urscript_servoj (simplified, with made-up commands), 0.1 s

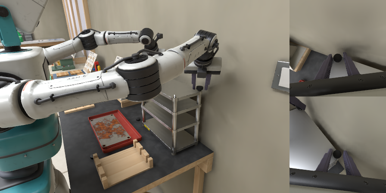R joints 98 24 -87 48 107 -64 -25, 724 -132 319, 42 45 -79, 73 -69 -1, 39. L joints 107 11 -106 54 77 -79 74, 714 169 318, 50 28 -82, 48 -88 0, 39. Torso joints 384. Base. Camera 192 -678 582, 39 84 -38, 89 -44 -5
right: servoj([1.7021, 0.4243, -1.5272, 0.8442, 1.8603, -1.1201, -0.4277])
right: rq_move(177)
left: servoj([1.8646, 0.1914, -1.8439, 0.9492, 1.3465, -1.3713, 1.2833])
left: rq_move(177)
set_torso([0.384])
set_base([0.000, 0.000, 0.0000])

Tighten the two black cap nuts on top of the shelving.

right: servoj([1.6832, 0.3686, -1.4706, 0.6934, 1.9205, -1.2089, -0.6605])
right: rq_move(254)
left: servoj([1.8516, 0.1139, -1.8477, 0.8367, 1.3431, -1.4349, 1.3579])
left: rq_move(255)
set_base([0.000, 0.000, -0.0005])
